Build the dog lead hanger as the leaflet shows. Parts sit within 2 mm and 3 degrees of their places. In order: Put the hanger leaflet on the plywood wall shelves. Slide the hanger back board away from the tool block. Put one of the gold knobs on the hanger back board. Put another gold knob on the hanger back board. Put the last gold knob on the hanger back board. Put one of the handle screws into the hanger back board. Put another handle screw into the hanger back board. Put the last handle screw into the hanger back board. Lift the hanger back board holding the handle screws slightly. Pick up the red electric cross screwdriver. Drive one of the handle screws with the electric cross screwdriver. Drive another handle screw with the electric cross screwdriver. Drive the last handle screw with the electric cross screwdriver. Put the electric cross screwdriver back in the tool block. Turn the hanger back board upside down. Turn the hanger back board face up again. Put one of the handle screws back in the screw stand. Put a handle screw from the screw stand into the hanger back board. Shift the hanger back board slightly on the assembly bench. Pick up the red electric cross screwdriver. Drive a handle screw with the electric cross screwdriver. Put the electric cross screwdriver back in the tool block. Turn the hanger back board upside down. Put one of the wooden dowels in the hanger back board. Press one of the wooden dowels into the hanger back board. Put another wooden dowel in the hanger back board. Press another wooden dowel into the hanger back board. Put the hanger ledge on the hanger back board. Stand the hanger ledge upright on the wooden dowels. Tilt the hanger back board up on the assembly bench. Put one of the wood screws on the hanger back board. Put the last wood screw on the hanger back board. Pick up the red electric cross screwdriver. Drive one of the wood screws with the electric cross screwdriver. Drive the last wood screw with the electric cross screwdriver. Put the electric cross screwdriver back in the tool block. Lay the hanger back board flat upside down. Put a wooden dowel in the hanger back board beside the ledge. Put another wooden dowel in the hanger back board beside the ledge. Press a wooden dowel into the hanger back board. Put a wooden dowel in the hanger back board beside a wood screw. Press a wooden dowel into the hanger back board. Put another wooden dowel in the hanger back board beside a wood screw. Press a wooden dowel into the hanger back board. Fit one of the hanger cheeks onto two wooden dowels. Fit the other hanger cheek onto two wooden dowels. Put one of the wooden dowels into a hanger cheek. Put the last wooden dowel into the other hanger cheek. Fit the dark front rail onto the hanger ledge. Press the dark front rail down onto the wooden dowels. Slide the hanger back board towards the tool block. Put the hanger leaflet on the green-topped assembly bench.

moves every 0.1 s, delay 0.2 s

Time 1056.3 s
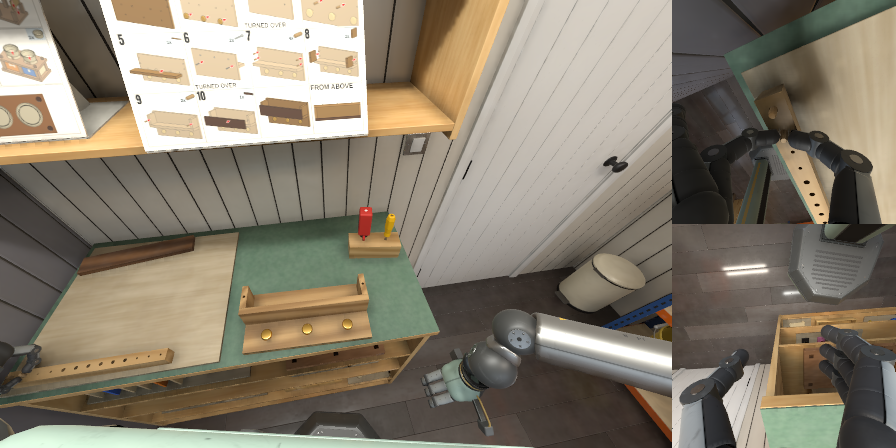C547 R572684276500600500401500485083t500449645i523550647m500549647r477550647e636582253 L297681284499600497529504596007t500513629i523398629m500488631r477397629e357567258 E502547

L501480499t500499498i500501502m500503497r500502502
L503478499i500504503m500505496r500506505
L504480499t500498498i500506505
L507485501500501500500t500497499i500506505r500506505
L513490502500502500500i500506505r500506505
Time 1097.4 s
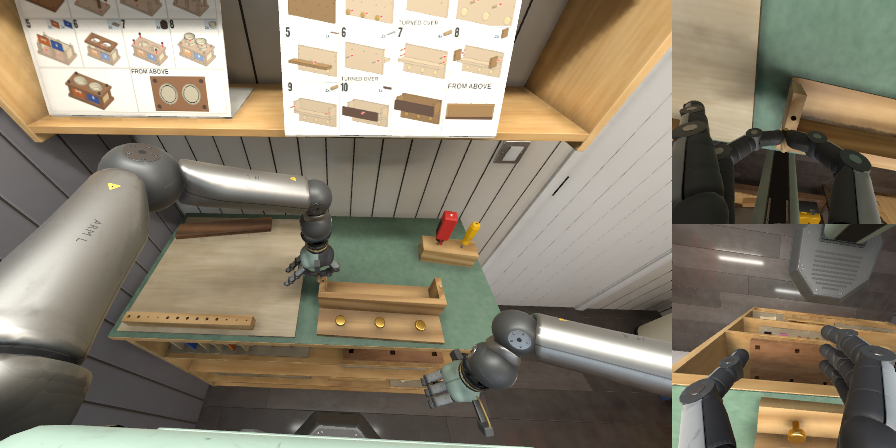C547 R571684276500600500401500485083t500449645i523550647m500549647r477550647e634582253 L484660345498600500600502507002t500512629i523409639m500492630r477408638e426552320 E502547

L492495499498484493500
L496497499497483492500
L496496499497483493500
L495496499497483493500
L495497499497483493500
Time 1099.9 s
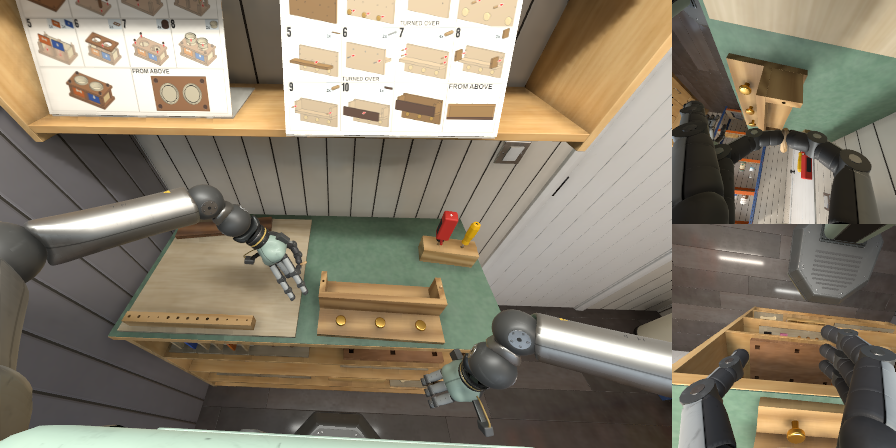C547 R571684276500600500401500485083t500449645i523550647m500549647r477550647e635582253 L473650346560580499493507600002t500512629i523409639m500492630r477408638e380568295 E502547

L499498499490486493500
L499499499490486493500
L499498499490486493500
L499498499489486493500
L499499499489486493500
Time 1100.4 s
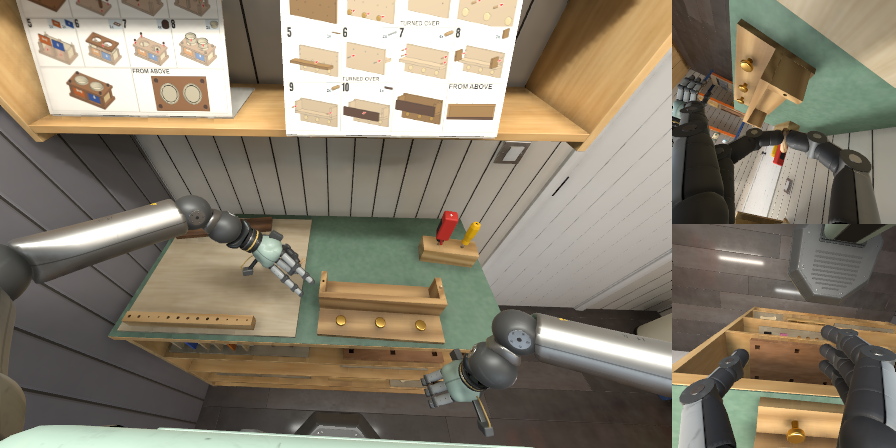C547 R571684276500600500401500485083t500449645i523550647m500549647r477550647e635582253 L472649346569573502470525592002t500512629i523409639m500492630r477408638e376572290 E502547

L499499499489486493500e495503492
L499499499489487493500
L500499499489487493500
L501499499489487492500
L500499499489487492500
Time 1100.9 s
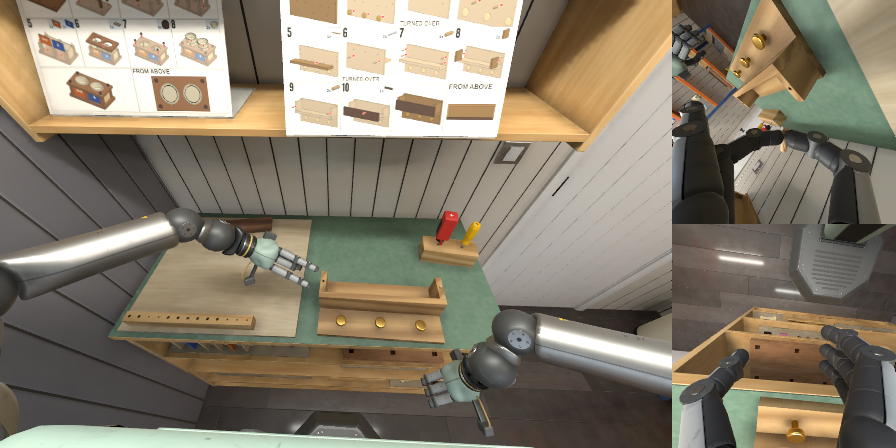C547 R571684276500600500401500485083t500449645i523550647m500549647r477550647e635582253 L472648346577564508451550572002t500512629i523409639m500492630r477408638e372575285 E502547

L500499499489487492500
L500500499489488492500
L501500499488488492500
L501500499488488492500
L501499499488488492500
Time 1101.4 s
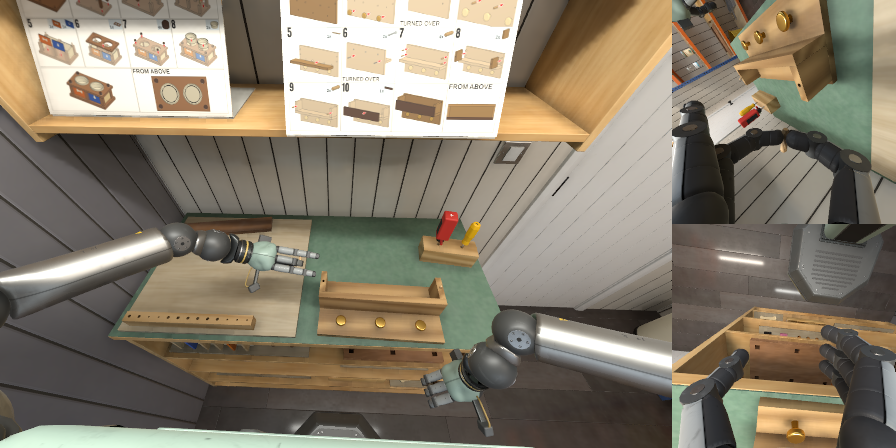C547 R571684276500600500401500485083t500449645i523550647m500549647r477550647e635582253 L472648347583554514446570546002t500512629i523409639m500492630r477408638e370579279 E502547

L501500498488488492500
L501500499488488491500
L501500499488489491500
L502500499487489491500
L502501499487489491500
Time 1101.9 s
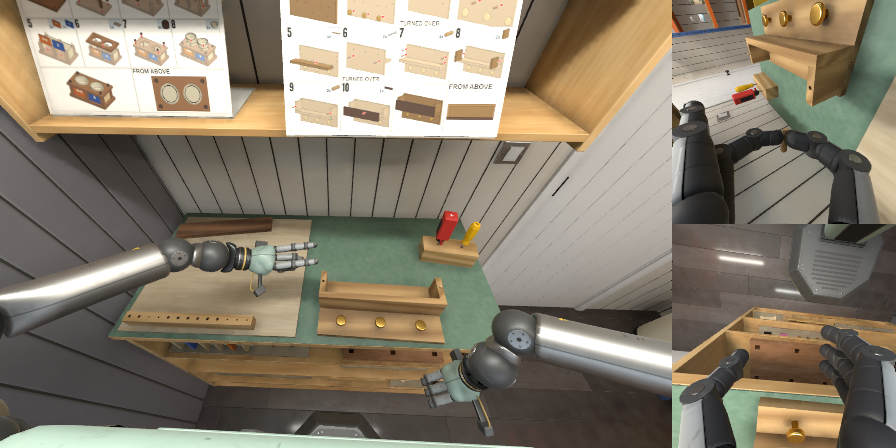C547 R571684276500600500401500485083t500449645i523550647m500549647r477550647e635582253 L473648347586546522450585516002t500512629i523409639m500492630r477408638e369583275 E502547

L502501499488489491500
L502501499488489491500
L502501499488489490500
L503501498488490490500
L503501498488490490500
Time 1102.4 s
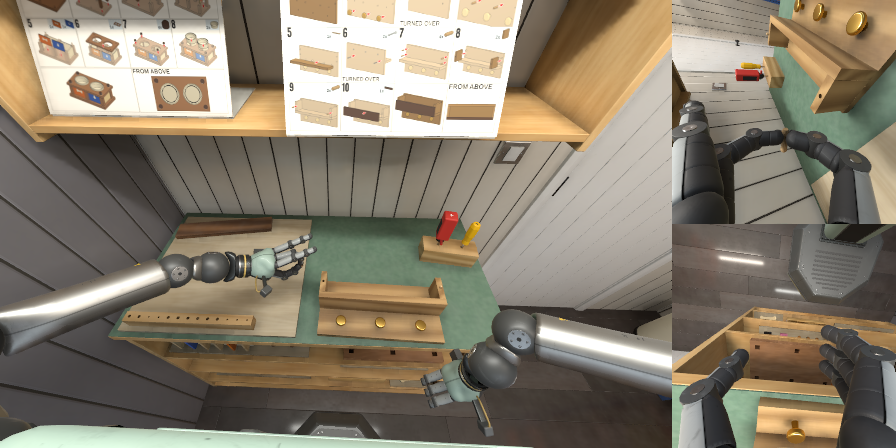C547 R571684276500600500401500485083t500449645i523550647m500549647r477550647e635582253 L474649347588537530465593485002t500512629i523409639m500492630r477408638e369587270 E502547

L503501499488490489500
L503501499487490489500
L503501499488491489500e502507496
L503501499488491489500
L503502498488491489500
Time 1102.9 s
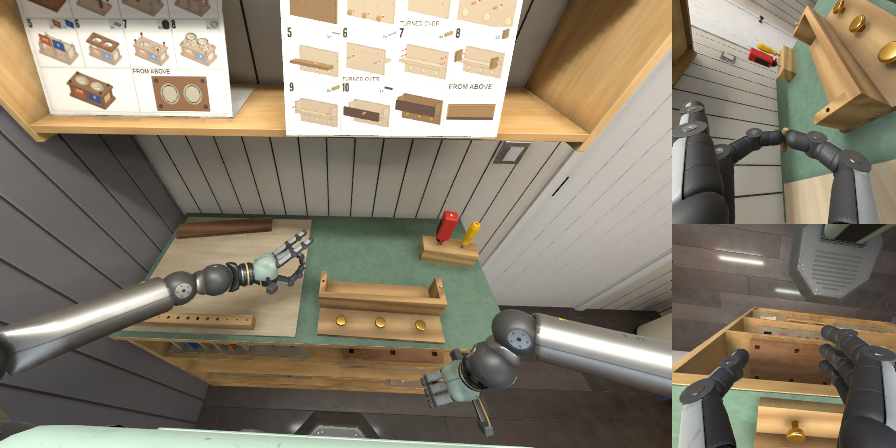C547 R571684276500600500401500485083t500449645i523550647m500549647r477550647e635582253 L476649347588528539489590459002t500512629i523409639m500492630r477408638e369592266 E502547

L503501498488491489500
L504502498488491488500
L504502499488491488500
L503503499488492488500
L504502499488492487500
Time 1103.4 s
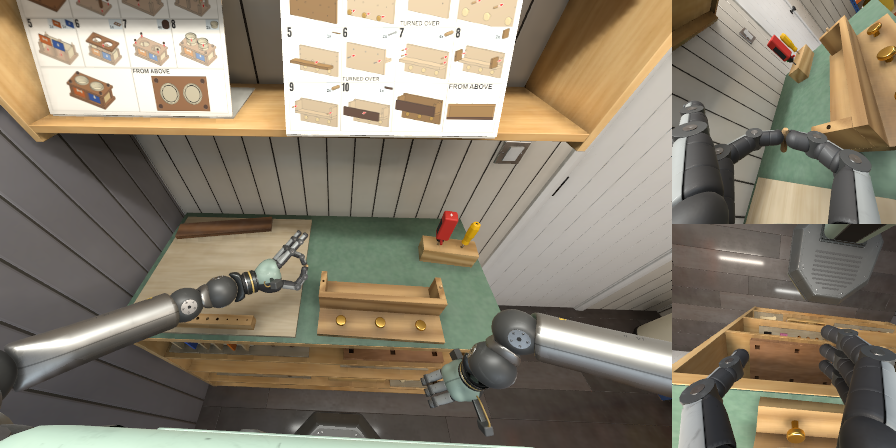C547 R571684276500600500401500485083t500449645i523550647m500549647r477550647e635582253 L477650347586521547513580441002t500512629i523409639m500492630r477408638e371597262 E502547

L504502499489492487500
L504502499489492488500
L504502499489492487500
L504502499489492487500
L504503498490493487500
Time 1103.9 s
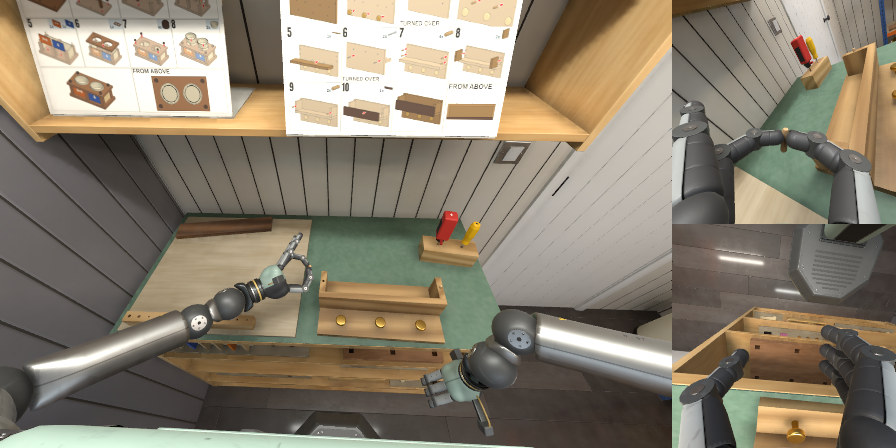C547 R571684276500600500401500485083t500449645i523550647m500549647r477550647e635582253 L479652347581512557541556428002t500512629i523409639m500492630r477408638e374604258 E502547

L502501498494496492500
hold
L500499500
L500500499500500500500
L500500499499499499500
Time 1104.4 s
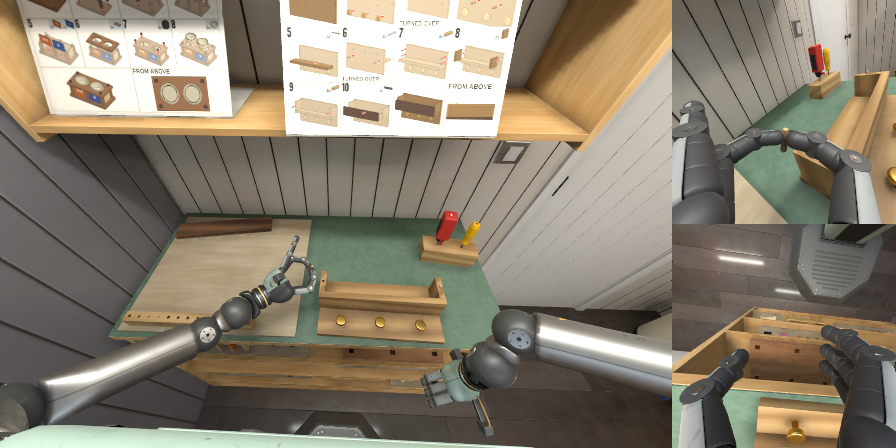C547 R571684276500600500401500485083t500449645i523550647m500549647r477550647e635582253 L481653348577507563556538427002t500512629i523409639m500492630r477408638e378610255 E502547

L502501498495497494500
L504501498492495489500
L504502499490494486500
L505503499490494486500
L505504499492494488500
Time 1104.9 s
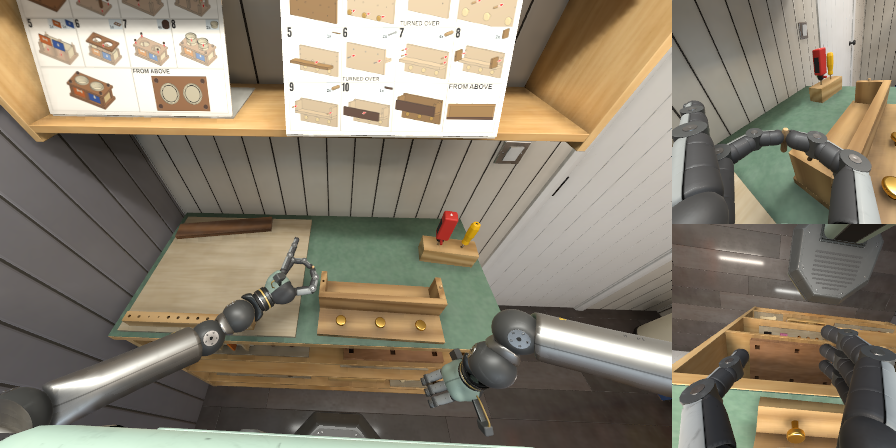C547 R571684276500600500401500485083t500449645i523550647m500549647r477550647e635582253 L482653347575505566562528427002t500512629i523409639m500492630r477408638e380612253 E502547

L505504499494495490500
L508509498496497493500
L510511499e513509503
L510513499499499499500
L509511499
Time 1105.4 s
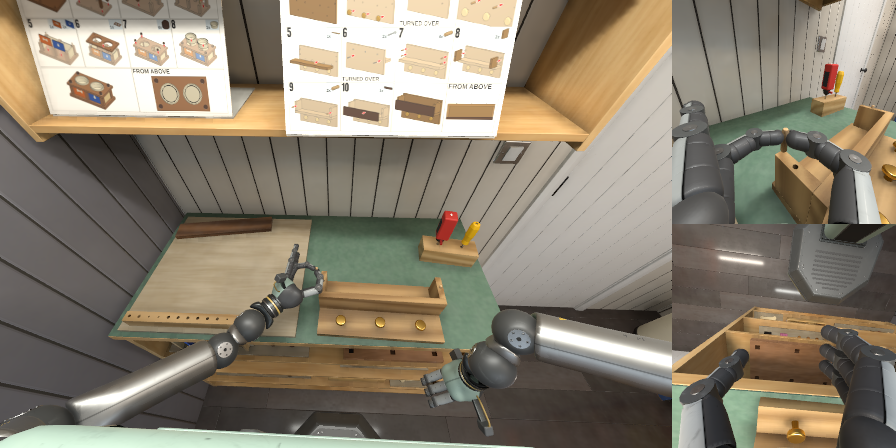C547 R571684276500600500401500485083t500449645i523550647m500549647r477550647e635582253 L485656348570500572572504431002t500512629i523409639m500492630r477408638e387619248 E502547

L505507498500500500500
hold
hold
hold
hold
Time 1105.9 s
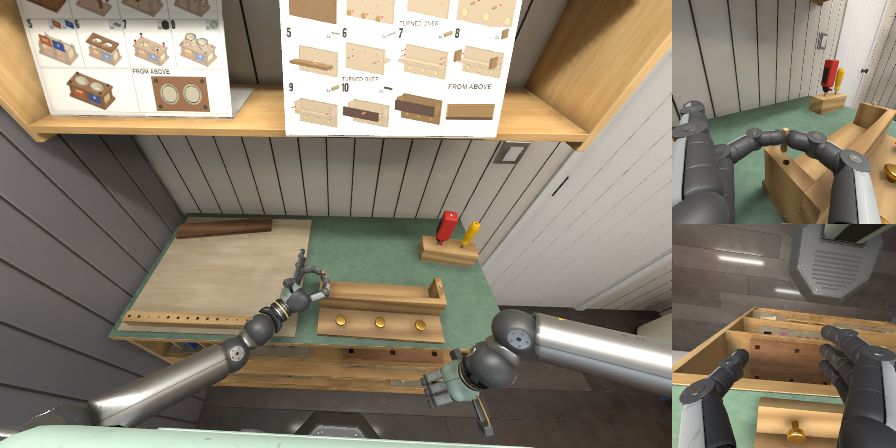C547 R571684276500600500401500485083t500449645i523550647m500549647r477550647e635582253 L489661347569500572572503431002t500512629i523409639m500492630r477408638e391622249 E502547

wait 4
L500502498
L500505497499500499500
L499507496
L499507496499501499500
L500504497499501499500
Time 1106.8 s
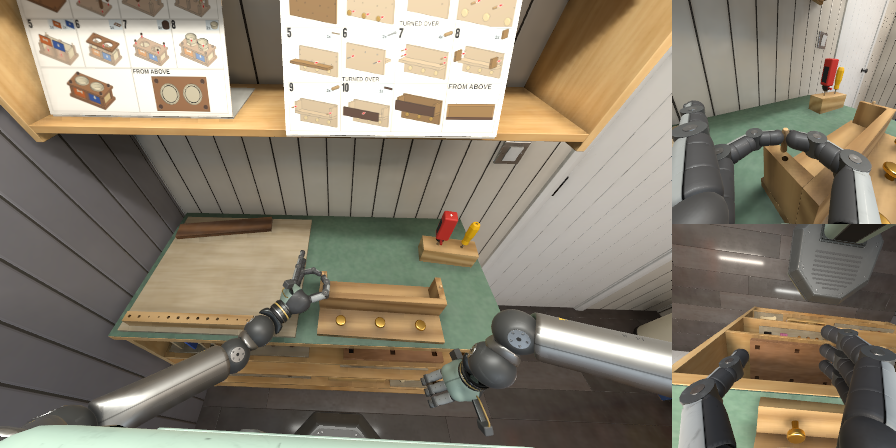C547 R571684276500600500401500485083t500449645i523550647m500549647r477550647e635582253 L489663347569500572572502431002t500512629i523409639m500492630r477408638e391623249 E502547

hold
hold
L499499499
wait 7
L500500499
L500501499
L500501499
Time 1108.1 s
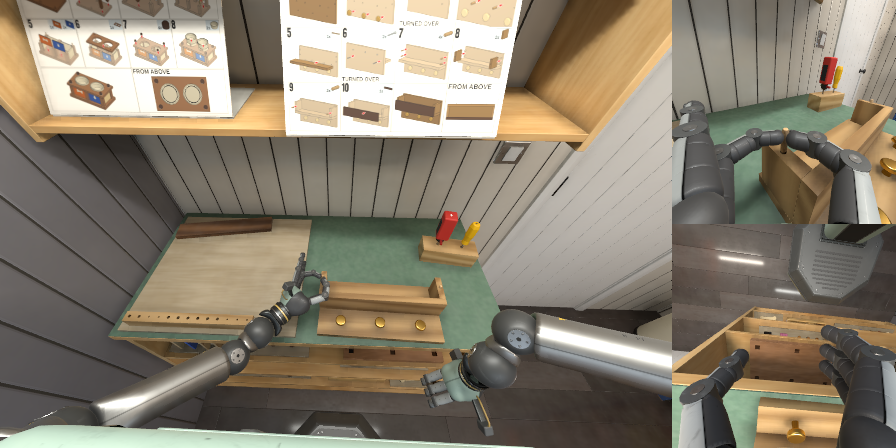C547 R571684276500600500401500485083t500449645i523550647m500549647r477550647e635582253 L488664346570500572572500430002t500512629i523409639m500492630r477408638e392623249 E502547

L500501499
L500502499
hold
hold
L499500499
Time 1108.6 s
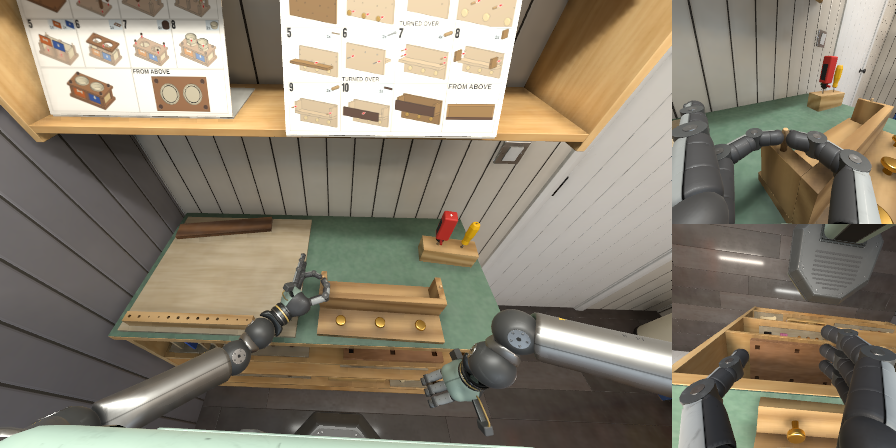C547 R571684276500600500401500485083t500449645i523550647m500549647r477550647e635582253 L489665346570500572572500430002t500511629i523409639m500492630r477408638e392623249 E502547

hold
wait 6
Lt500495497i500499499m500508495
Lt500492495m500513492r500501500
Lt500491495i500501500r500502501
Li500504503m500514492r500502501
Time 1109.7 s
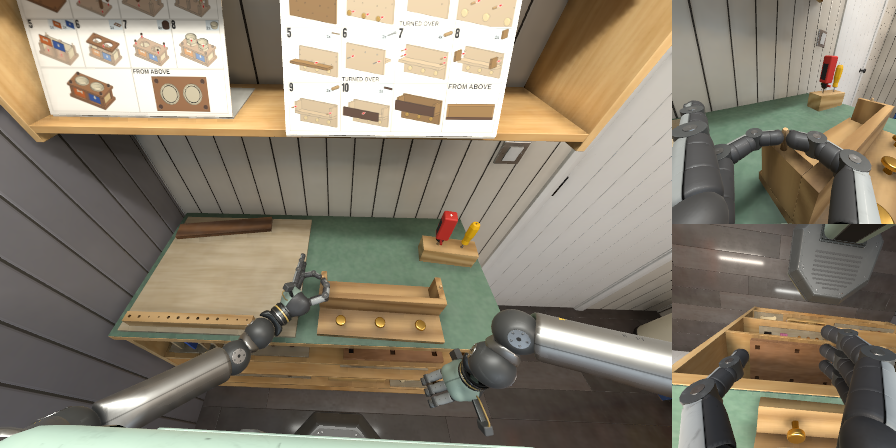C547 R571684276500600500401500485083t500449645i523550647m500549647r477550647e635582254 L489666346570500572572500430002t500511629i523409639m500492630r477408638e392623249 E502547

L500500499i500506504
L500501499m500514491
Li500501501
L500501499i500501500
L500501499
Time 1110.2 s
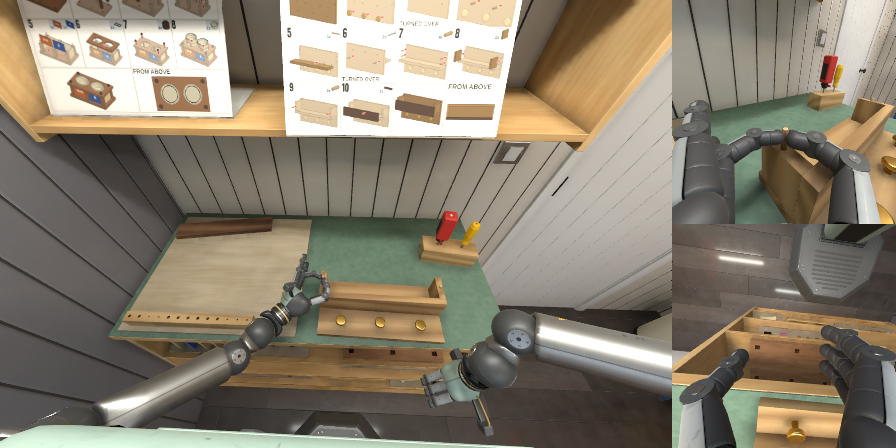C547 R571684276500600500401500485083t500449645i523550647m500549647r477550647e635582254 L489666346570500572572500430001t500511629i523414642m500492631r477415643e393624249 E502547

L500502499
Li500503501r500496497
Li500504502
Li500505502
Li500505502
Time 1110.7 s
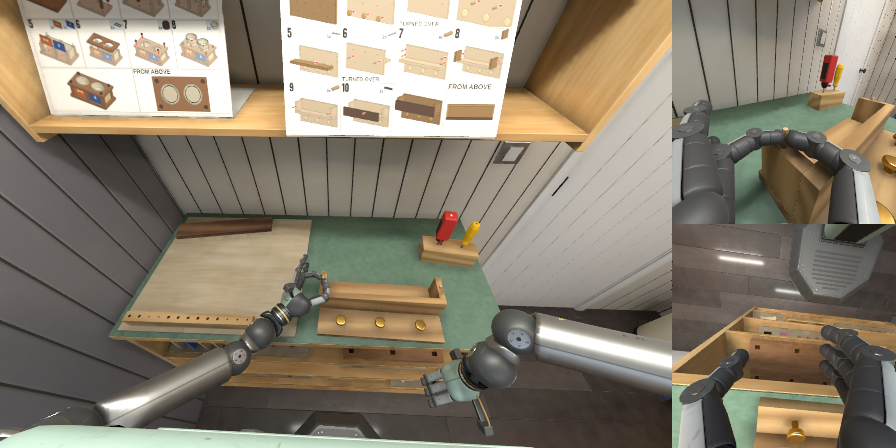C547 R571684277500600500401500485083t500449645i523550647m500549647r477550647e635582254 L489666346570500572572500430001t500511629i523416642m500492631r477415643e393624249 E502547

hold
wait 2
Lt500496497m500507496r500497499
Lt500501500m500501500r500499500
Lm500499500
Lt500501500r500502501
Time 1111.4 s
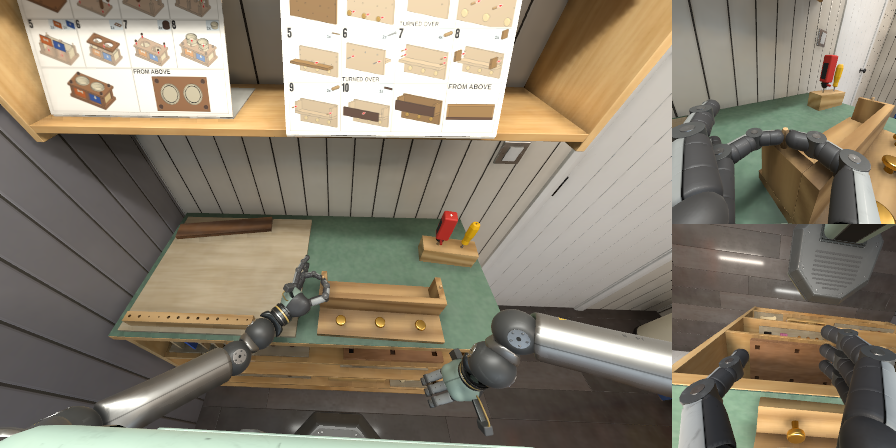C547 R571684277500600500401500485083t500449645i523550647m500549647r477550647e635582254 L489666346570500572572500430001t500511629i523422645m500492631r477416643e393624249 E502547

Lt500501500m500498500r500501500
Lt500502500i500498499m500498500r500499500
Lt500505500i500494497m500493500r500495497
Lt500506500i500487493r500489493
Lt500504500i500486492r500489492
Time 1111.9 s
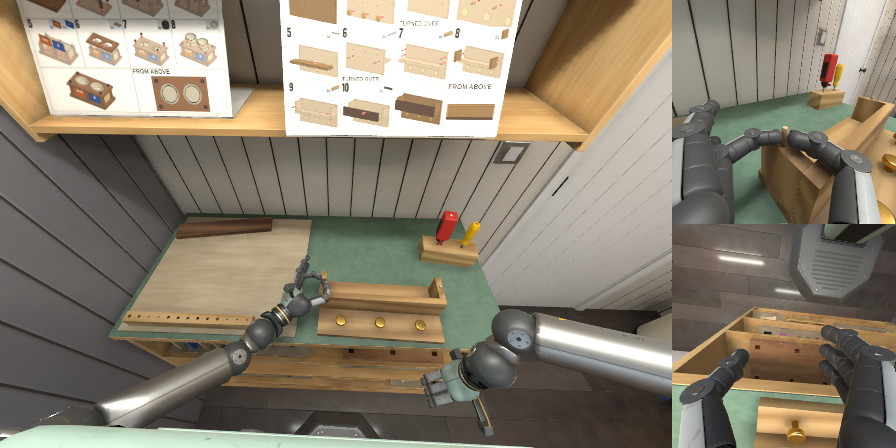C547 R571684276500600500401500485083t500449645i523550647m500549647r477550647e635582253 L489667346570500572572500430005t500512629i523422645m500490631r477417643e393624249 E502547

Li500487492r500491493
Li500489492r500492494
Li500491493r500492494
L499499499
Li500496497
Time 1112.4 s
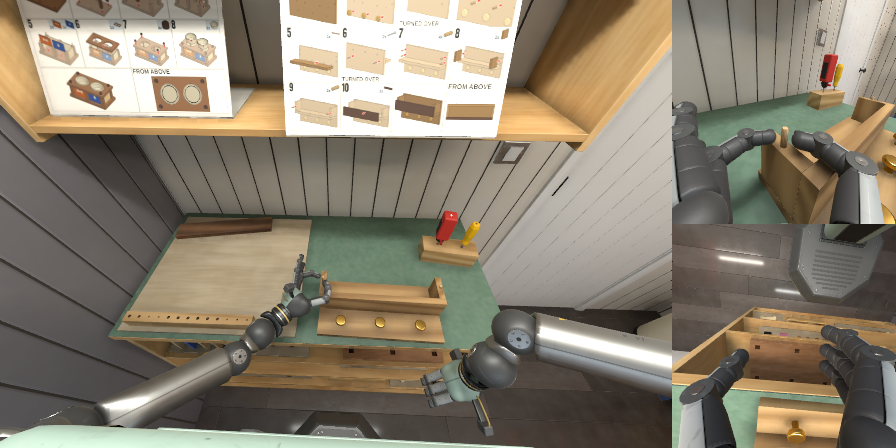C547 R571684276500600500401500485083t500449645i523550647m500549647r477550647e635582253 L489667346570500572572500430015t500517629i523404635m500484631r477403634e393624249 E502547

Lr500498498
hold
L499498499
L499496499
L500494499
L500492499
